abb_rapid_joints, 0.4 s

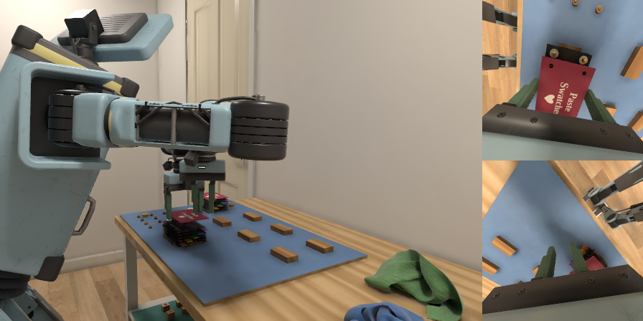R joints 110 50 -88 137 87 -91 28, 340 -181 142, 0 0 -100, -86 51 0, 28. L joints 112 11 -99 112 84 -82 12, 358 -15 89, 0 1 -100, 100 1 0, 87. Torso joints 427. Base. Camera -22 -947 358, 52 85 -11, 85 -53 1
T_ROB_R: MoveAbsJ [110.3,49.7,-87.9,136.9,87.4,-91.3,28.1], vmax, fine, tool0;
T_ROB_R: g_MoveTo 28.0;
T_ROB_L: MoveAbsJ [112.1,11.1,-99.1,112.2,84.2,-82.4,12.0], vmax, fine, tool0;
T_ROB_L: g_MoveTo 86.8;
Set_torso [427.3];
Set_base [0.0,0.0,0.0];

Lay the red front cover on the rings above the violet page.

T_ROB_R: MoveAbsJ [110.2,49.8,-87.9,136.9,87.4,-91.3,28.0], vmax, fine, tool0;
T_ROB_L: MoveAbsJ [111.7,13.7,-99.8,114.4,83.1,-82.0,12.3], vmax, fine, tool0;
T_ROB_L: g_MoveTo 76.9;
